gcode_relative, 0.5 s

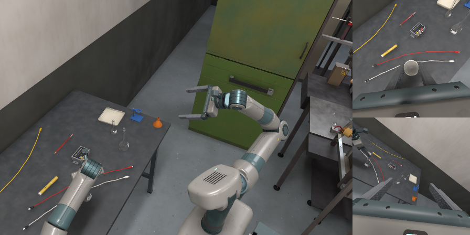R 438 -449 500, 85 8 -52, 34 -84 43, 128. L 672 -20 169, 46 -20 -87, -40 -92 0, 48. Base. Camera -7 494 1335, 34 -67 -67, -82 -55 14

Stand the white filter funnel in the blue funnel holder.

T2 G91 G1 X-1.3 Y2.0 Z75.0 A0.1 B0.1 C0.0 S43.4
